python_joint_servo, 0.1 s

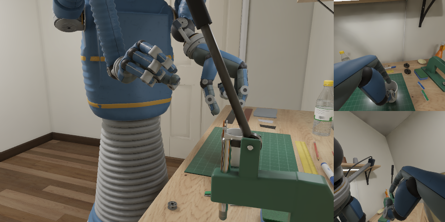R joints 119 -3 18 123 5 98 33, 727 -70 263, 77 52 -37, 63 -52 57, 13, tips 29 47 176, 31 103 179, 11 70 119, -19 65 107. L joints 127 -3 31 104 72 52 -6, 761 78 168, 39 -23 -89, -57 -82 -3, 15, tips 26 -46 198, 29 -104 200, 11 -70 119, -18 -64 107. Torso joints 341. Camera 1374 -383 344, -89 39 -24, 40 91 0
right.servo_j([2.078, -0.051, 0.307, 2.150, 0.082, 1.705, 0.580])
right.gripper.move(0.013)
right.move_thumb(0.029, 0.047, 0.176)
right.move_index(0.031, 0.103, 0.179)
right.move_middle(0.011, 0.070, 0.119)
right.move_ring(-0.019, 0.065, 0.107)
left.servo_j([2.221, -0.054, 0.541, 1.814, 1.259, 0.916, -0.108])
left.gripper.move(0.015)
left.move_thumb(0.026, -0.046, 0.198)
left.move_index(0.029, -0.104, 0.200)
left.move_middle(0.011, -0.070, 0.119)
left.move_ring(-0.018, -0.064, 0.107)
torso.move(0.341)

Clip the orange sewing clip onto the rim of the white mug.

right.servo_j([2.078, -0.050, 0.307, 2.151, 0.083, 1.705, 0.579])
left.servo_j([2.328, -0.018, 0.573, 1.914, 1.306, 0.929, -0.131])
left.move_thumb(0.026, -0.045, 0.197)
left.move_index(0.028, -0.103, 0.199)
left.move_ring(-0.018, -0.065, 0.106)
